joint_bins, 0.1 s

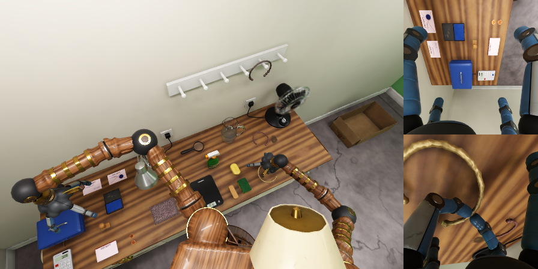R joints 31 58 -90 103 46 -84 42, 682 16 940, 27 13 -95, 85 44 30, 2, tips 0 -10 161, 126 0 172, 0 11 161, -125 0 172. L joints 54 112 82 91 -112 -97 -58, -33 849 1378, 0 0 -100, 0 -100 0, 195, tips 0 110 179, 110 0 179, 0 -110 179, -110 0 179. Torso joints 444. Camera 23 233 2357, 44 18 -88, 36 -93 -1

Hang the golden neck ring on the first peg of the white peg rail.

137 123 124 139 111 137 132 0 128 128 128 127 128 128 128 127 128 129 128 128 128 128 128 128 128 128 128 255 128 128 128 128 128 128 128 128 128 128 128 128 128
